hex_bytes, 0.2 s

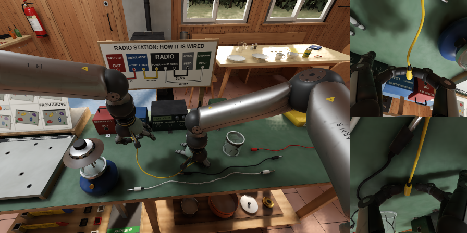R 102 612 410, 11 96 24, -78 -7 62, 24, tips 0 -21 128, 23 102 129, 0 20 130, -23 103 129. L -168 469 411, -5 96 26, -90 6 -42, 7, tips 0 15 129, 23 -77 146, 0 -10 131, -23 -77 146. Base. Camera 614, 0 64 77, 100 0 0

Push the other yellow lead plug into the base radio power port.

81C8057FB800800800E018008388008008008008007BE7FF800800800800800800800800800FFF800800800800800800800800800800800800800800800
